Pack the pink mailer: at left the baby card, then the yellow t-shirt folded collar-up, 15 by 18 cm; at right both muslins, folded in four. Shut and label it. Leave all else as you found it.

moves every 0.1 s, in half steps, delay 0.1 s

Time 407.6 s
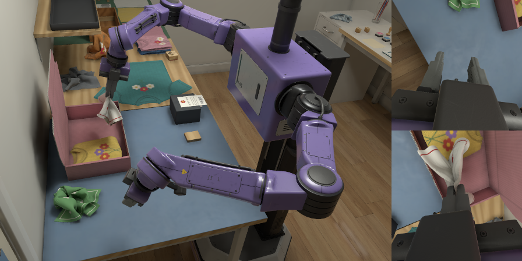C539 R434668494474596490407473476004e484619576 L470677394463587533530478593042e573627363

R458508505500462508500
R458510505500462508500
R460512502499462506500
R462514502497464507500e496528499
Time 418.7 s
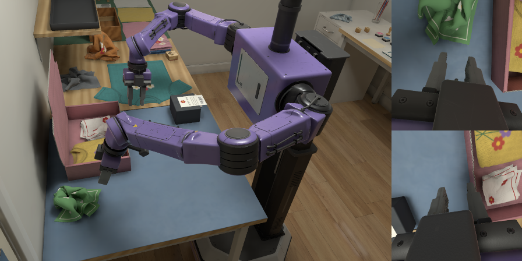C539 R461682501497597478405490470033e491628592 L441699426469595499494499600033e531626391

R572516463494500489500 L458550533491488494500
R557514470496500491500 L468540525493492495500
R541510479497500495500 L477526519495494497500
R522506487 L487516509
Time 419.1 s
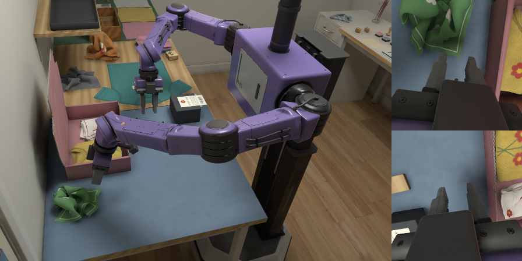C539 R472685495502597475405495471033e490628590 L434706431473596493488504599033e524631403

hold
hold
hold
hold
L494530501500502498500
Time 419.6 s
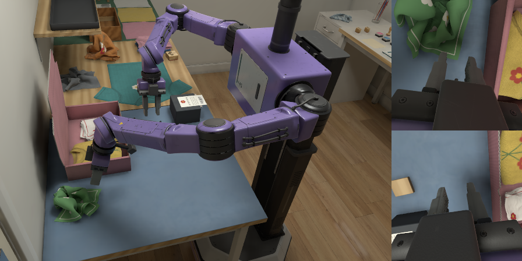C539 R473685494502597475405495471033e490629590 L434707432473596492488504599033e523632404

L486558503501504496500
L487570505
R500500500 L486554503
L492536500500502500500
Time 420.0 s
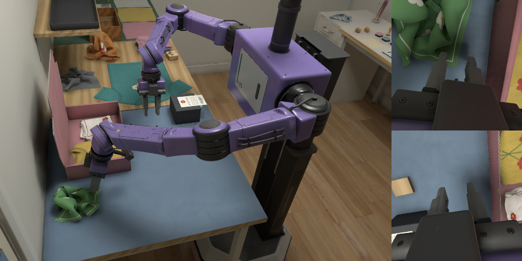C539 R473685494503597475405495471033e490629590 L431717432475597493490504599033e521638411

L496522499
L498514500
L498510498
hold
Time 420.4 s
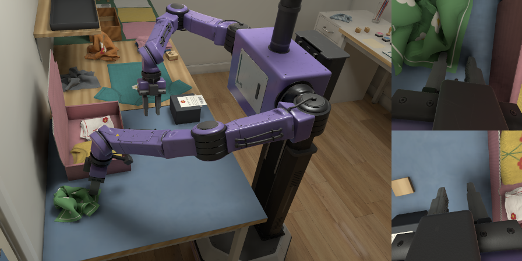C539 R473685494502597475405495471033e490629590 L431721432475597494490504599033e521641413

hold
hold
hold
L500504500500500500495
L500504498
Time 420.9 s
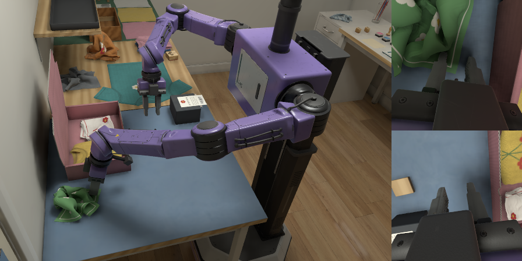C539 R473685494502597475405495471033e490629590 L431721432475597494490504599028e521641413

L501502496500500500496
L501502494
L501504494498498500496
L501504494
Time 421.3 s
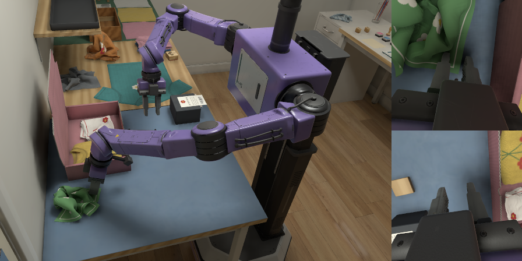C539 R473685494502597475405495471033e490629590 L431721431475596493490504599020e521641412

L501504494498500500495
L500504492498500498500
L500504492498500498496
L501504494496498499500
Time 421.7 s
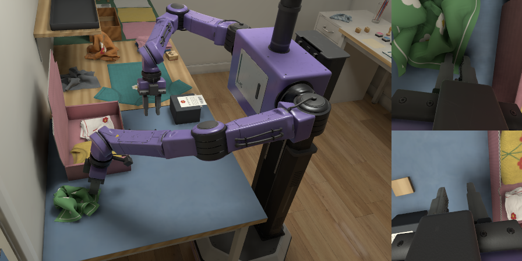C539 R473685494502597475405495471033e490629590 L431721430475596492490506599012e521641413

L501504494496498499497
L501504494496498499500
L501504494496500501497
L500504492496500501500
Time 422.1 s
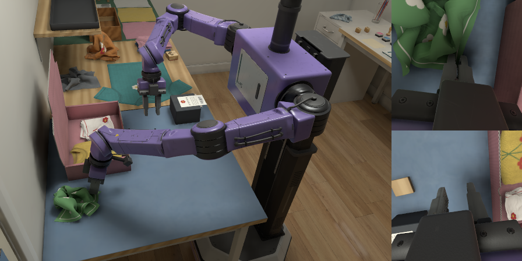C539 R473685494502597475405495471033e490629590 L431720430475596489489508599002e520640413

L500504492498500500505e503508495
hold
hold
hold
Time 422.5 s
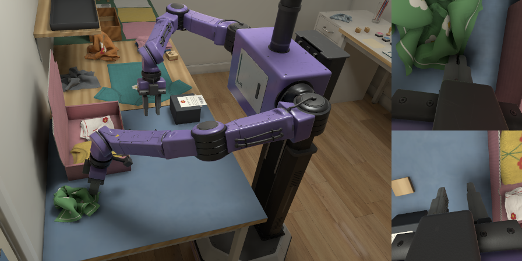C539 R473685494502597475405495471033e490628590 L431720429475596488489509599004e521641413

L502504498500500500495
hold
hold
hold
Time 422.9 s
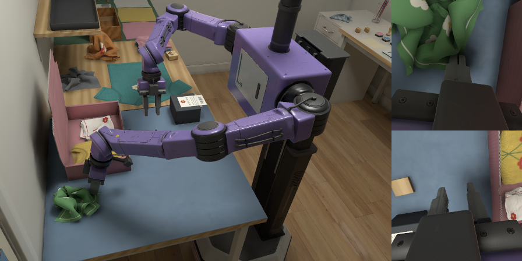C539 R473685494502597475405495471033e490628590 L431720429475596488489509599001e521641412

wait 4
L502500500
L504494499502502500500
L506486499504504499500
L506476499504504499500
L506470501504506501500
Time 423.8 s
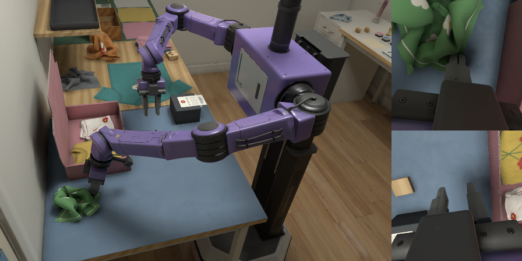C539 R473685494503597475405495471033e490628590 L431719429475596490490508599001e521639410

L506470501504506501500
L506476501
L504484499504502499500
L504492499
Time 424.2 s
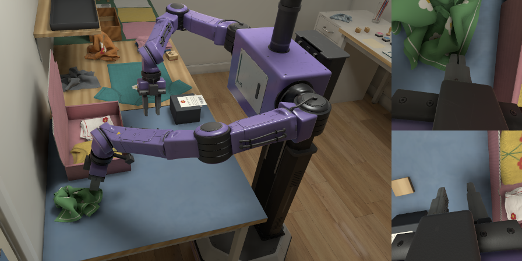C539 R473685494502597475405495471033e490628590 L432714429474596493493506600001e523636406

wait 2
L500500500
hold
L502500500500502500500
L508496498
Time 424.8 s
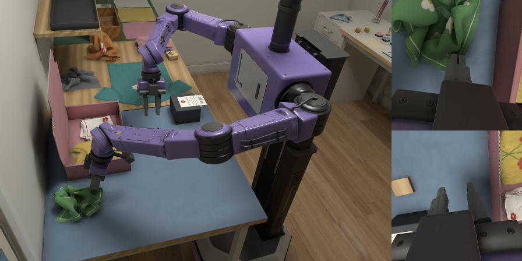C539 R473685494502597475405495471033e490628590 L433714429475597494493505600001e523636406

L520492498502504500500
L536488497504508497500
L552484493504512497500e531484441
Re500508500 L566480493505514497500
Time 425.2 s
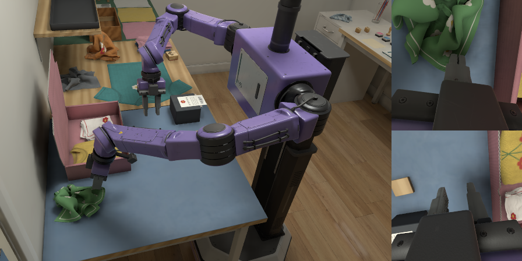C539 R473685494503597475405495471033e490628590 L437712428475597496497504600001e526633399

L574478491505516497500
L578478490505516495500
L578482490505516495500
L572486491503514493500
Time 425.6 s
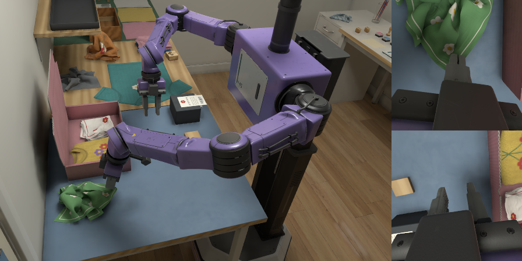C539 R473685494503597475405495471033e490629590 L450708426476597501506501600001e534629386

L568490492503514493500
L564492491503514493500
L563494489502512491500e538496466
L565494489502512491500
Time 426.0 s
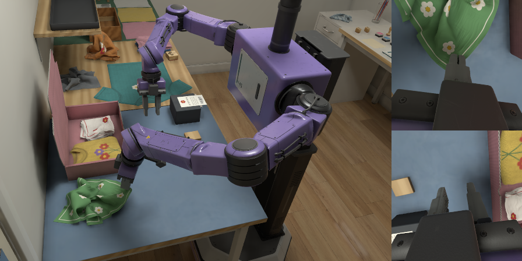C539 R473685494503597475405495471033e490629590 L462706425480598504515499599001e542627379

L565494489502512491500
L565494489502512491500
L563496489500512490500
L564498491500512490500
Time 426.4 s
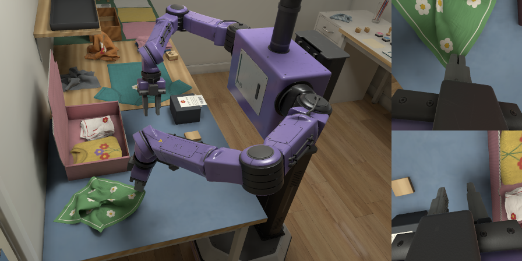C539 R473685494503597475405495471033e490630590 L473705422485599507522497597001e549626374

L564498491500512492500e540502476
L564498491501510494500
L565498491503510493500
L567498490503508493500
